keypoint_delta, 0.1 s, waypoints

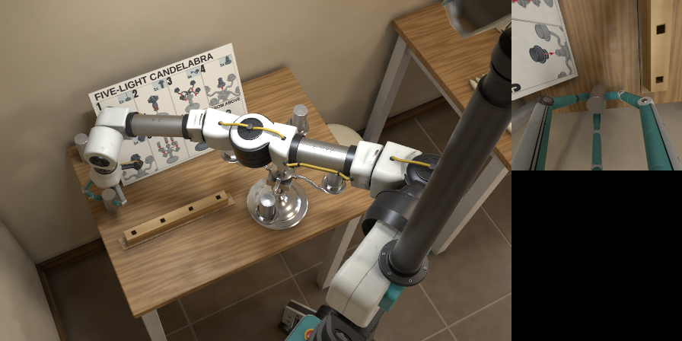R -345 1487 771, -13 99 8, -25 5 -97, 34, tips 0 -22 201, 20 12 200, -21 12 201. Base. Camera 1552, 3 86 50, 100 -4 0

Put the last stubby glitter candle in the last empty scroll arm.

R500501500496500485504498514t500508496i490494496m512492495 B500500500
